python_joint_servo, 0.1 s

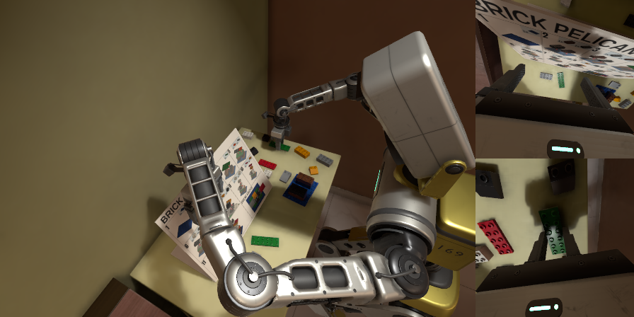R joints 87 51 -102 86 -91 76 34, 493 -295 22, 0 0 -100, 3 -100 0, 31. L joints 111 39 -97 81 -75 99 -138, 503 220 240, 0 0 -100, 0 -100 0, 110. Torso joints 300. Base. Camera 194 496 851, 38 -56 -73, -87 -49 -8
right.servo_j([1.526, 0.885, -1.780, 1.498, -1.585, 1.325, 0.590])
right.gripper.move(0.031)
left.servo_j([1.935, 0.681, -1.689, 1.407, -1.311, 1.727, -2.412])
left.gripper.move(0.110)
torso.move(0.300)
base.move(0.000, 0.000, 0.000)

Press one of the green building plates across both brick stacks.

right.servo_j([1.584, 0.908, -1.757, 1.585, -1.568, 1.394, 0.493])
right.gripper.move(0.021)
left.servo_j([1.935, 0.682, -1.689, 1.408, -1.311, 1.727, -2.411])
